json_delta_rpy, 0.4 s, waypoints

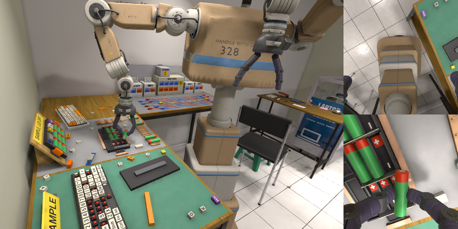R 65 -475 58, 0 0 -100, 1 100 0, 11, tips 0 -14 145, 0 14 146. L 283 -26 380, 0 0 -100, 0 -100 0, 126, tips 0 75 146, 0 -74 147. Base. Camera 827 -379 482, -91 14 -38, 10 99 11

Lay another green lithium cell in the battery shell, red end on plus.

{"right": {"position": {"x": 32.0, "y": -40.3, "z": -13.4}, "rotation": {"roll": 0.0, "pitch": 0.2, "yaw": 24.8}, "grip": 0.00, "thumb": {"thumb_x": 0.0, "thumb_y": 13.7, "thumb_z": -5.7}, "index": {"index_x": 0.0, "index_y": -21.2, "index_z": -9.5}}, "left": {"position": {"x": 0.0, "y": 0.1, "z": 0.1}}, "base": {"forward": 0.0, "left": -0.1, "turn_left": 0.0}}
